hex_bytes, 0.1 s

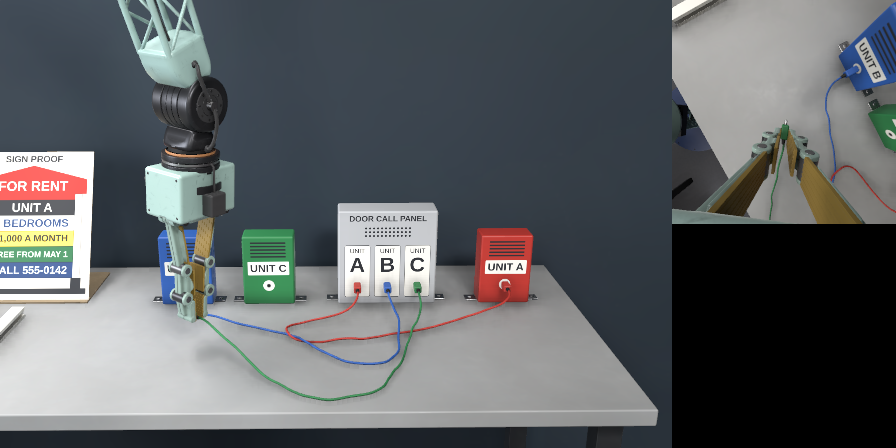R -239 494 1119, -5 100 2, 58 1 81, 13. Base. Camera 584, 0 30 95, 100 0 0

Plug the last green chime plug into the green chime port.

7ED8B57F97F38058EDFFF800800800
